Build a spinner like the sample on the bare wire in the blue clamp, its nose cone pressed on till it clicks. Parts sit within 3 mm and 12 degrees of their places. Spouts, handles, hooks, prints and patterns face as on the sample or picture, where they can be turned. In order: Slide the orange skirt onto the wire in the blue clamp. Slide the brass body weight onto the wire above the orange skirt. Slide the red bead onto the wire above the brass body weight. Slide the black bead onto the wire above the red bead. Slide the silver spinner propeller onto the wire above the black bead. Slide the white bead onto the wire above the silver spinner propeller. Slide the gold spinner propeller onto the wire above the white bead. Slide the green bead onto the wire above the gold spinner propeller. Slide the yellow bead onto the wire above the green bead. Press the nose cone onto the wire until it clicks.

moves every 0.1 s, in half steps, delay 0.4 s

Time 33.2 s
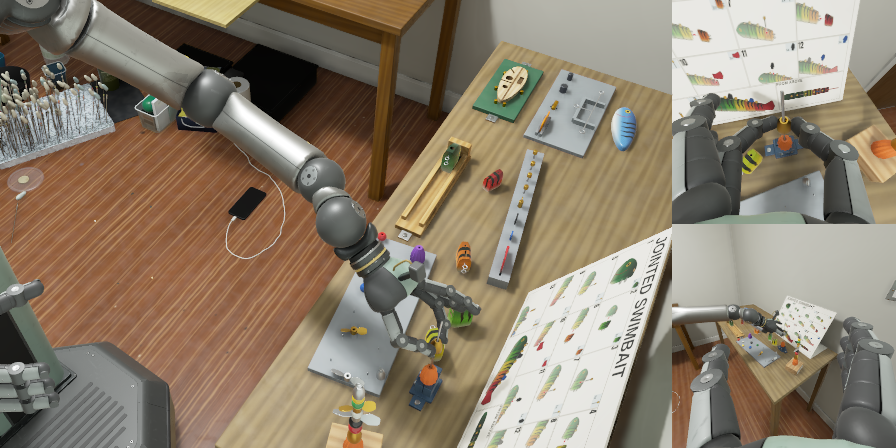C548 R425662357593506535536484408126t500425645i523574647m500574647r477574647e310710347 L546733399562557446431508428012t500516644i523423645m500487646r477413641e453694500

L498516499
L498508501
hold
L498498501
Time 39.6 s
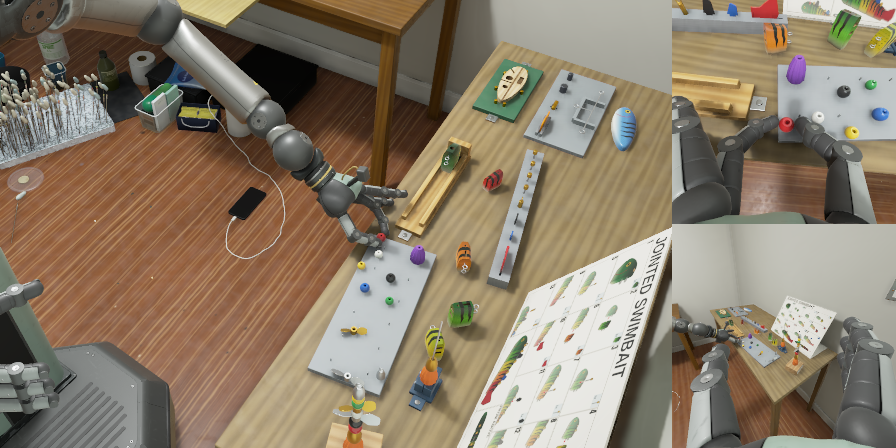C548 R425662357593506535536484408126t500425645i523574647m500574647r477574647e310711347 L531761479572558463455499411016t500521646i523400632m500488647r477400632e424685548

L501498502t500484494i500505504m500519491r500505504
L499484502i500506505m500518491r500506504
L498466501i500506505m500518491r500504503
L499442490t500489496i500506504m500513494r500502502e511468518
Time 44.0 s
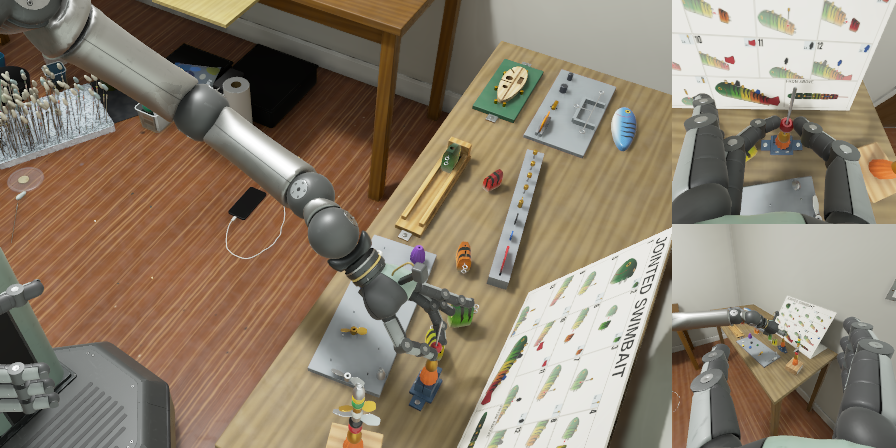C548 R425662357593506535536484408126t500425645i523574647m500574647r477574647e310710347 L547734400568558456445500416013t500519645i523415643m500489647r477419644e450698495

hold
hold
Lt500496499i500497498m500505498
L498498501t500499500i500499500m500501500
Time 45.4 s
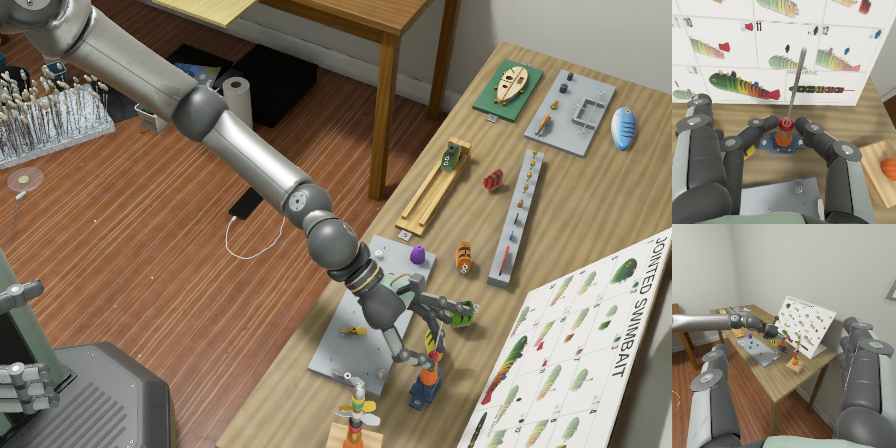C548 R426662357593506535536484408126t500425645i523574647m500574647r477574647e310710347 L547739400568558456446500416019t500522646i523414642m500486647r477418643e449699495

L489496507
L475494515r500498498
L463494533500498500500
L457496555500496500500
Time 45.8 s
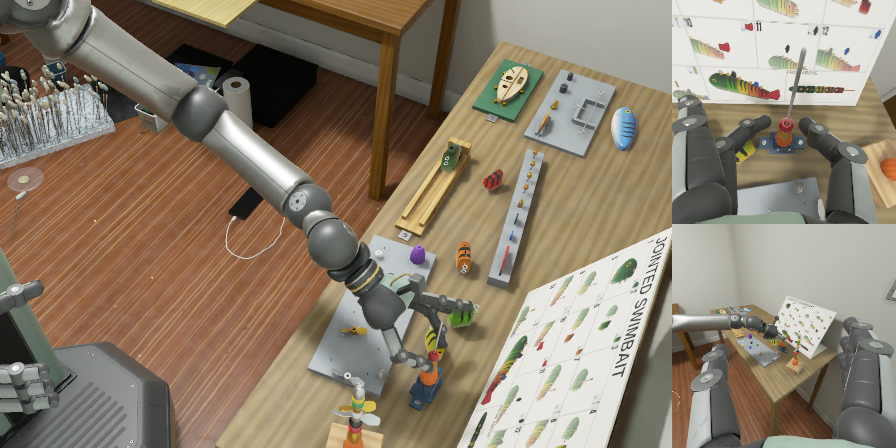C548 R425662357593506535536484408126t500425645i523574647m500574647r477574647e310710347 L547739400568558456446500416032t500527645i523406636m500477646r477402633e449699495

L463504576502492499500e476500571
L475512592503486497500e476494571
L485518599505480497500e474492565
L488522603505478497500e475490561
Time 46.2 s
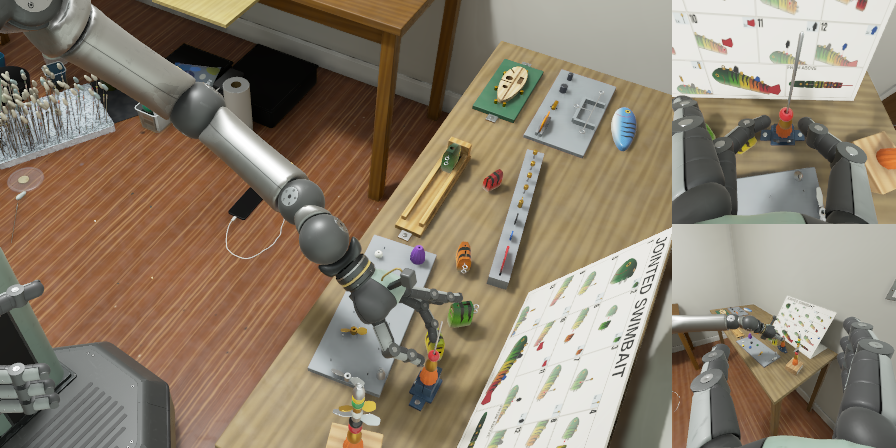C548 R425662357593506535536484408126t500425645i523574647m500574647r477574647e310710347 L541739405569558457446500416032t500526645i523402633m500477646r477398630e445701504

L490520602505478497500e476488556
L490520600505476497500e477486552
L489520596506478498500
L490524586506480498500
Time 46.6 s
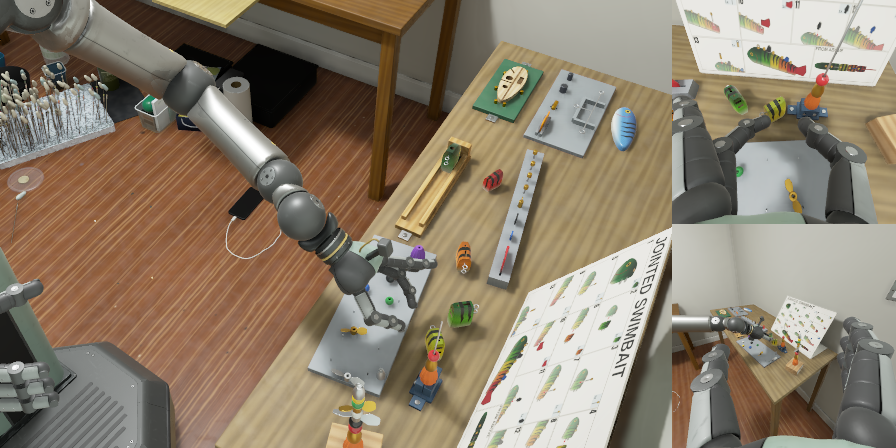C548 R425662357593506535536484408126t500425645i523574647m500574647r477574647e310710347 L536741422573558465455503411032t500526645i523402633m500477646r477398629e440699515

L492528564503484497500
L495534536503490497500
L499524513
L498512501502498499500
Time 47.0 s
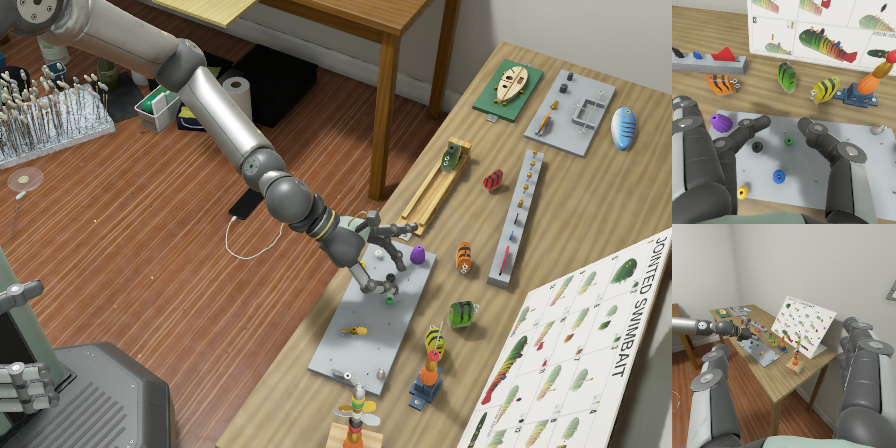C548 R425662357593506535536484408126t500425645i523574647m500574647r477574647e310710347 L534747447579558481472508404032t500526645i523402633m500477646r477398629e434696529

L498500501500498500500
hold
hold
L498514499
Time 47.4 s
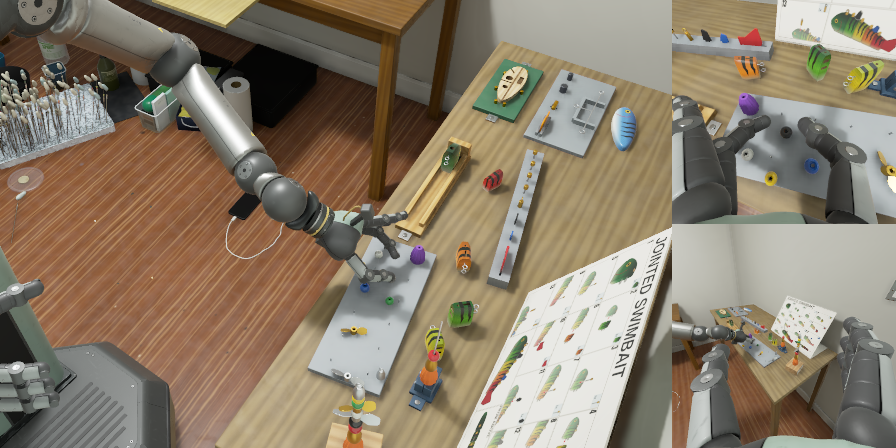C548 R426662357593506535536484408126t500425645i523574647m500574647r477574647e310710347 L534753454581557487478510403032t500526645i523402633m500477646r477398629e432696530

L498530499e503508487
L498532499e503508487
L500522500e501506489
L496512501
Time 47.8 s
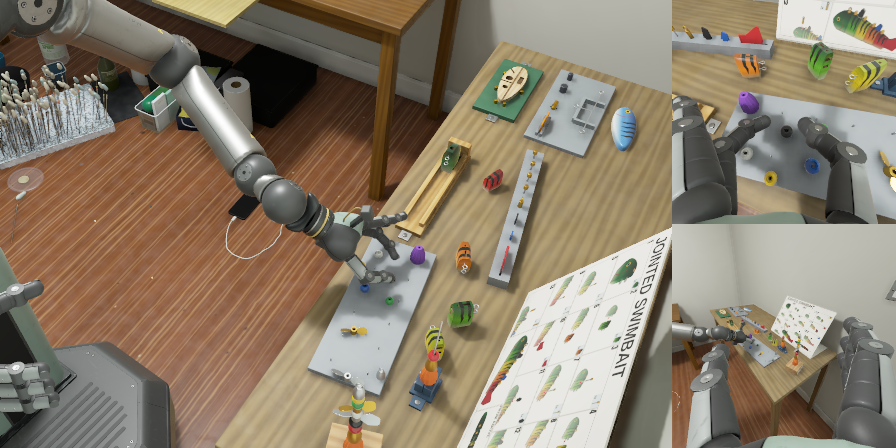C548 R425662357593506535536484408126t500425645i523574647m500574647r477574647e310710347 L534753454581557488479510403032t500526645i523402633m500477646r477398629e432697529

L496502499
Lt500499500
hold
hold
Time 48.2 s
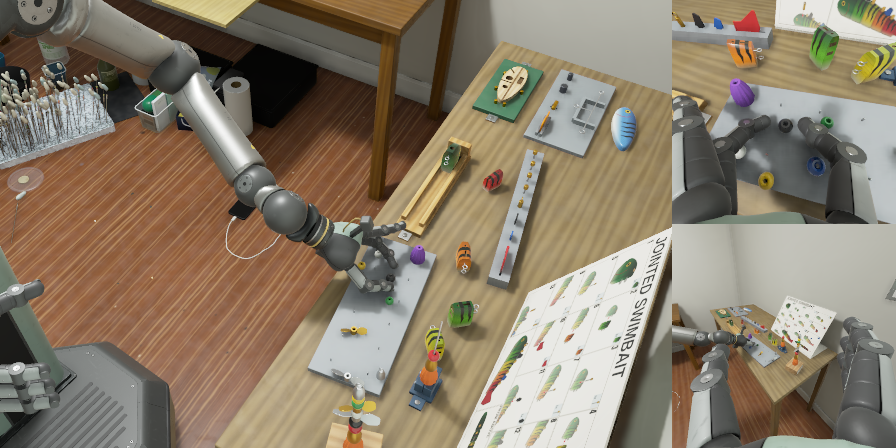C548 R426662357593506535536484408126t500425645i523574647m500574647r477574647e310710347 L534760453581557488478510403031t500526645i523402633m500477646r477398629e432698527

hold
L499500502
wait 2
Lt500496500m500503501
Lt500494500m500504501
Lm500505500
Lt500494500m500506500
Lt500494499m500506499
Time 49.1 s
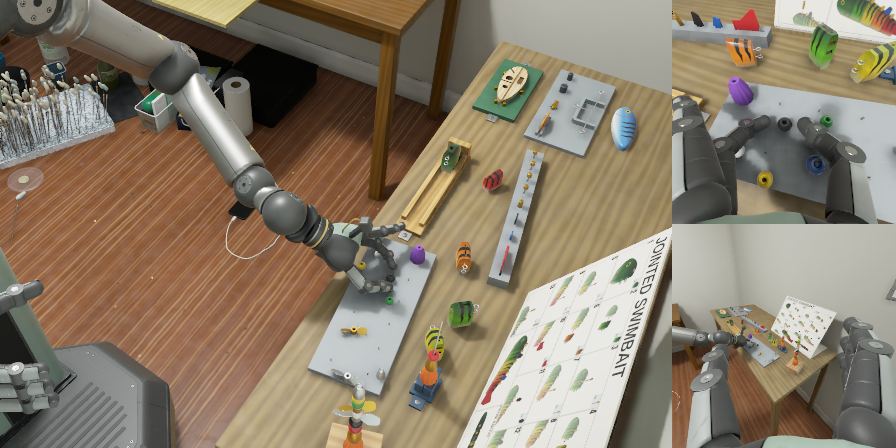C548 R425662357593506535536484408126t500425645i523574647m500574647r477574647e310710347 L534760453581557488478509403030t500525645i523402633m500477647r477398629e432698527

Lt500493500m500506500
Lm500506500
Lt500494500m500505500
Lt500495498i500496496m500507497r500501501
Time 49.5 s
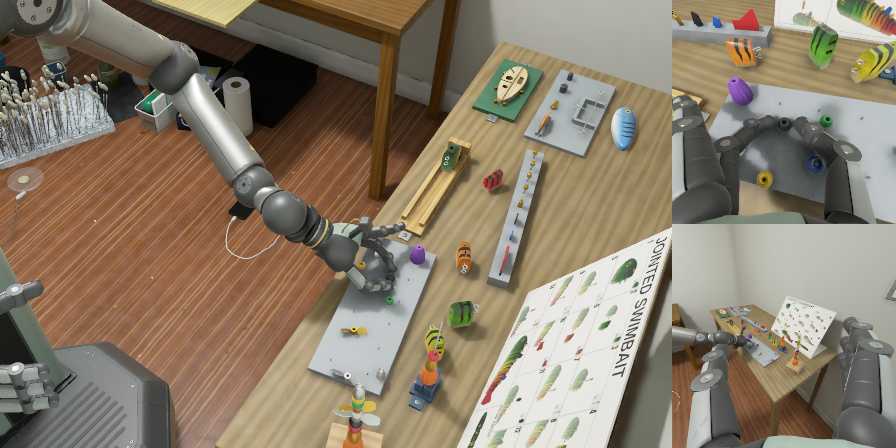C548 R425662357593506535536484408126t500425645i523574647m500574647r477574647e310710347 L533760453581557488478509403020t500520646i523402633m500483647r477398629e432698527

Lt500490495i500499499m500514493r500505504
Lt500487493i500502502m500520490r500506505
Lt500487494i500504503m500519491r500506505
L498490501t500486494i500505503m500519491r500506505
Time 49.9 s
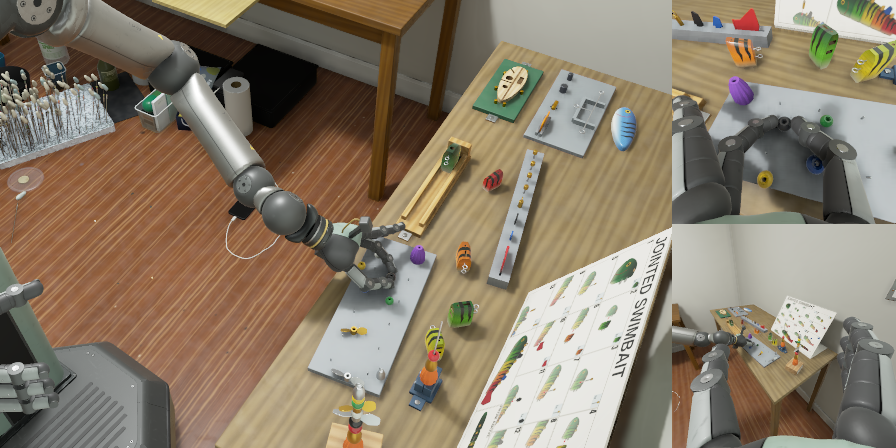C548 R425662357593506535536484408126t500425645i523574647m500574647r477574647e310710347 L533760453581557488478510403014t500517646i523402633m500486648r477398629e432698527

L498476501t500487495i500505503r500507505
L500452494t500491497i500507504m500514495r500507504
L500430485t500494498i500507504m500509497r500507504
L504416470500504500500i500507504r500507504e519486501
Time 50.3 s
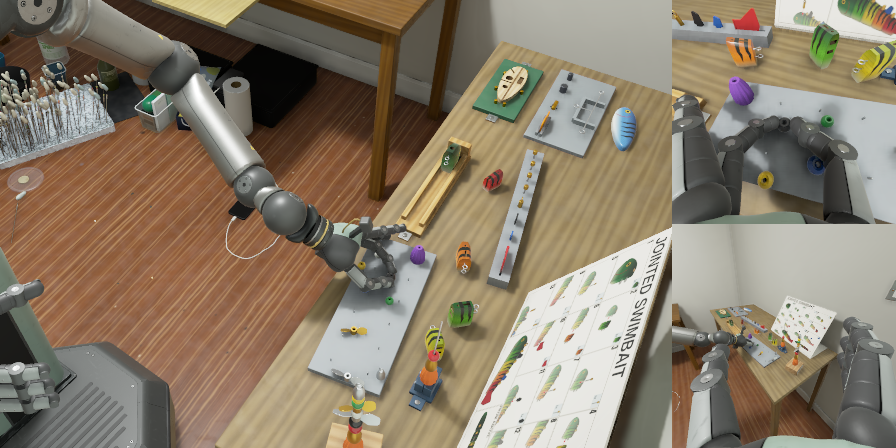C548 R426662357593506535536484408126t500425645i523574647m500574647r477574647e310710347 L534760454581558488478510403011t500516645i523406637m500487646r477404634e432698527

L509416448500508500500i500506503m500510496r500506504e525492485
L515420432500510500500i500505502r500506503e528504466
L516422423500512500500e527510453
L516424423500514500500e528510449
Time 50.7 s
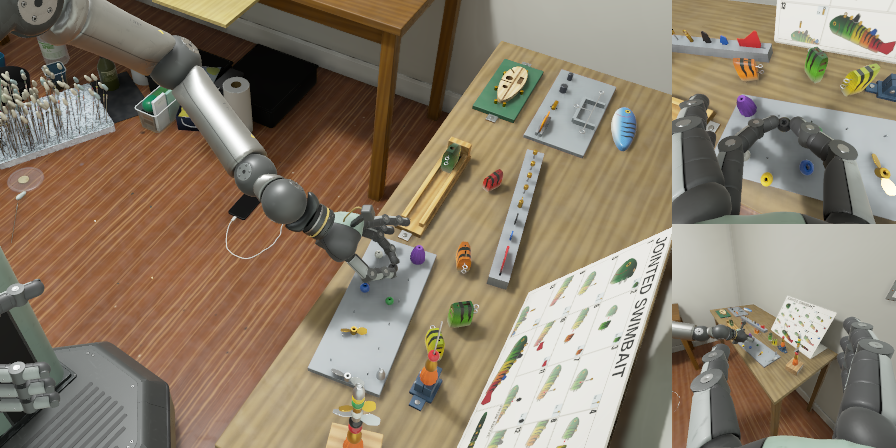C548 R426662357593506535536484408126t500425645i523574647m500574647r477574647e310710347 L534749452581558488478510403012t500516645i523414641m500487647r477412640e433697529

L514424422500516500500
L515424424500514500500
L516424423498514501500
L516428421498516501500
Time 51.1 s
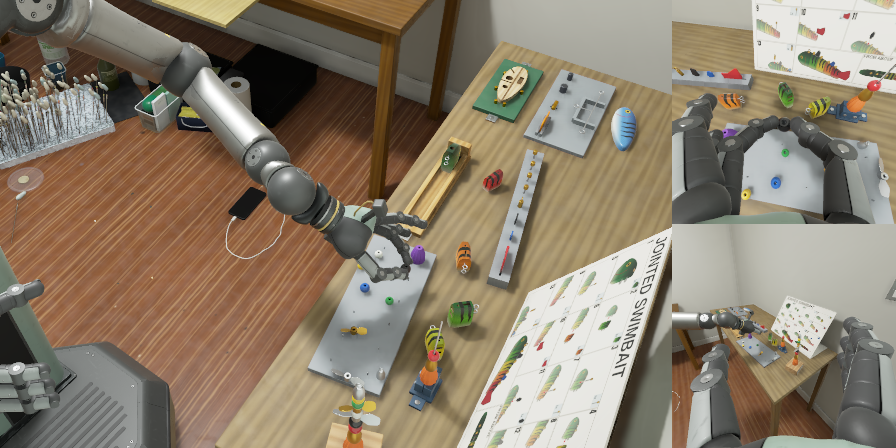C548 R426662357593506535536484408126t500425645i523574647m500574647r477574647e310710347 L538730434579558480469510405012t500516645i523420644m500487647r477419643e440697520

L517432419500514500500e535494422
L516446421500512500500e536484428
L515470425500510500500
L510496444500506500500
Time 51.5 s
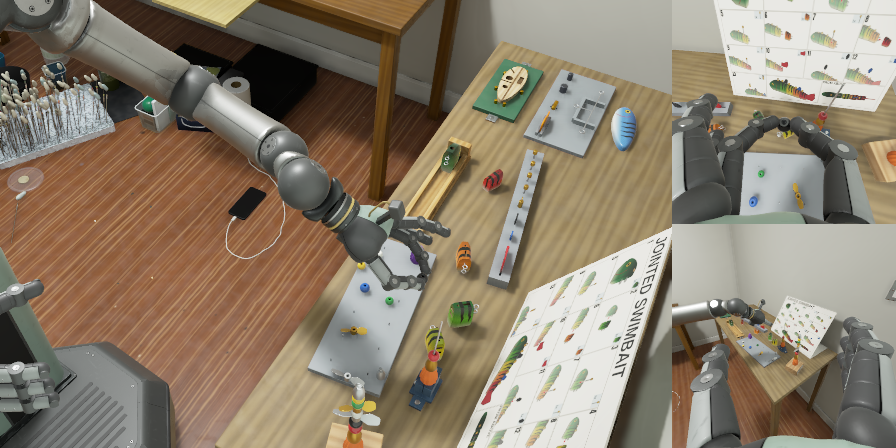C548 R425662357593506535536484408126t500425645i523574647m500574647r477574647e310710347 L541716419577558472460509409012t500516645i523420644m500487647r477419643e444699509

L504514470
L501518489t500494498r500501501
hold
hold
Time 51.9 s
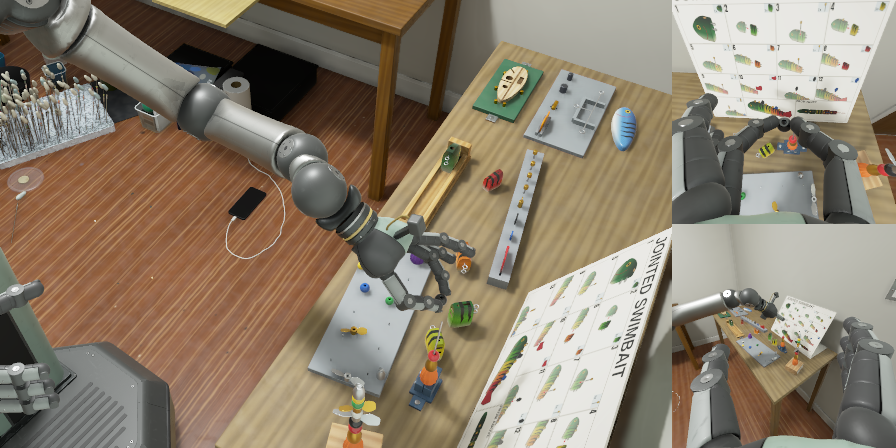C548 R426662357593506535536484408126t500425645i523574647m500574647r477574647e310710347 L546708401574558466452510413012t500516645i523420644m500487647r477419643e452696492

hold
L498498501
L498502499
L498508499
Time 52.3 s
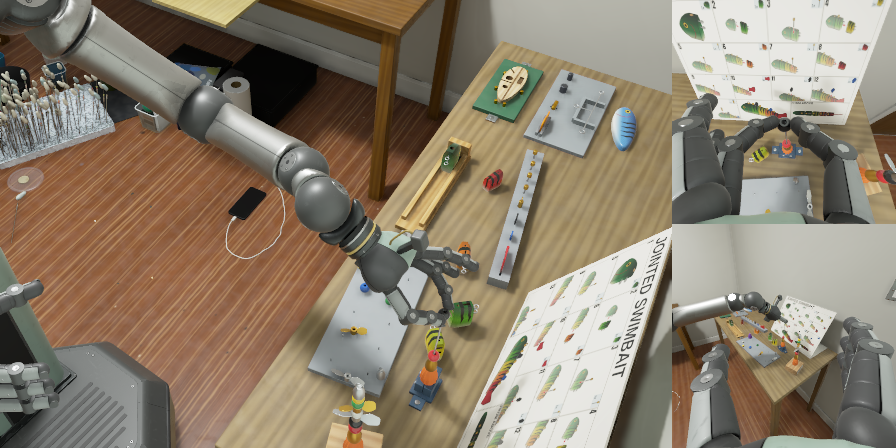C548 R425662357593506535536484408126t500425645i523574647m500574647r477574647e310710347 L546710400574558466452510413012t500516645i523420644m500487647r477420644e452696491

L496512499
L496512501
L498514501
L498518501
L498530501
